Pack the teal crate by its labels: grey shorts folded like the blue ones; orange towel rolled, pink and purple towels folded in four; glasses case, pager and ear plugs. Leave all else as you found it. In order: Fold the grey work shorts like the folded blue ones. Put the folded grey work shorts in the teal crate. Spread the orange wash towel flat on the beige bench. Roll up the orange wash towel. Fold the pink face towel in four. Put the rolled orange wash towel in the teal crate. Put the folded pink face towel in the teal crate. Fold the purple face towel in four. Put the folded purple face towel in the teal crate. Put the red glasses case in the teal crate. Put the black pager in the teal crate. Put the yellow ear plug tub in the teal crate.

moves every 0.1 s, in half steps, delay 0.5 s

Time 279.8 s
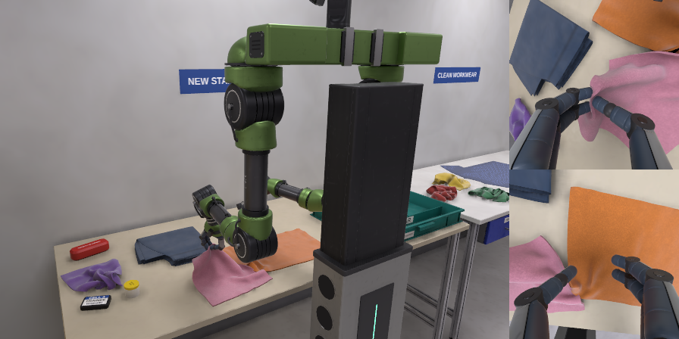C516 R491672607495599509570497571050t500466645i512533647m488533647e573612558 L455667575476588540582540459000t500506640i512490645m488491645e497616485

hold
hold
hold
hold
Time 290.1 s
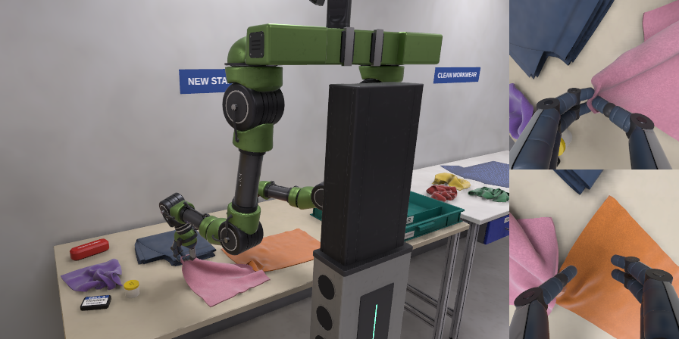C516 R486677606492598515526487596049t500466645i512532647m488532647e564609563 L429675567481592533583533456000t500505640i512492644m488492644e487615496

R512498502 L510500502 B501504500
R514500502 L514498502 B501506500
R518498503 L518498505 B502507500
R524498505 L524498505 B503509500
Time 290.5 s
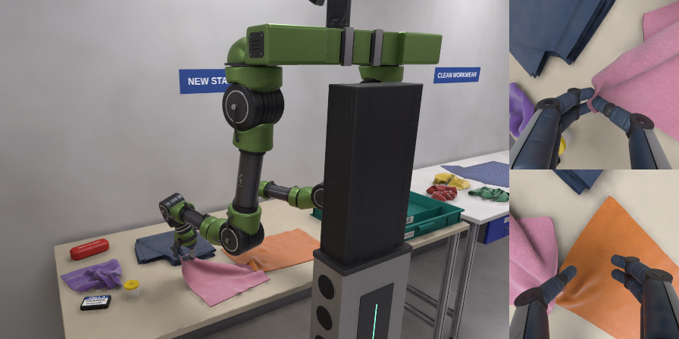C516 R486677606492598515526487596049t500466645i512532647m488532647e564609563 L429674566480592534583534456000t500505640i512492644m488492644e488615495

R530498507 L528498507 B503511500
R534500509 L532500509 B503512500
R536500507 L536500507 B503513501
R538498509 L540500509 B503514501
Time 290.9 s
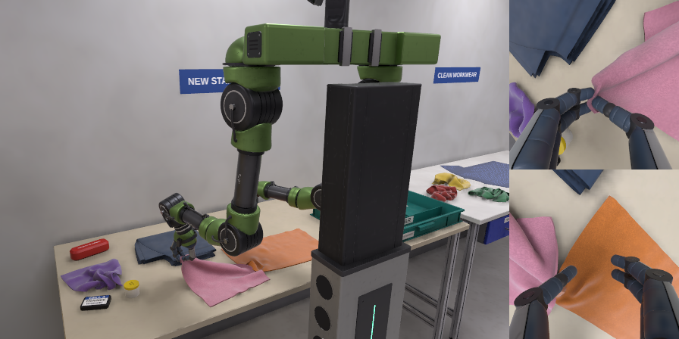C516 R485677606491598515526487596049t500466645i512532647m488532647e563609562 L428674566480592534583534456000t500505640i512492644m488492644e487615494

R542498509 L542498509 B504515500
R542498509 L542498511 B504515500
R542500511 L542498511 B504515500
R544500511 L544498511 B504515500
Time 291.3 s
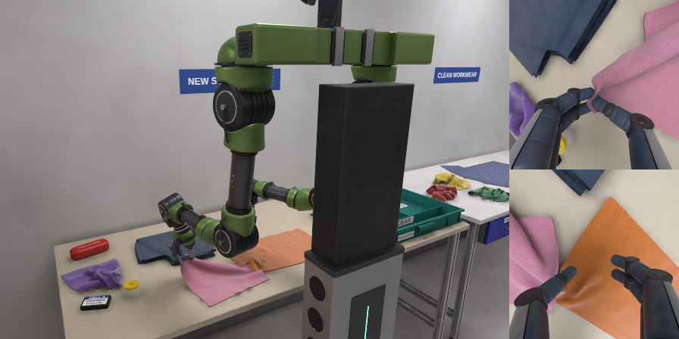C516 R485677606491598515526487596049t500466645i512532647m488532647e561611560 L428675566480592534583534456000t500505640i512492644m488492644e483615491

R544500509 L544498511 B504515500
R542498511 L542498511 B504514501
R540498509 L540498509 B504513501
R538500509 L538500507 B503512500
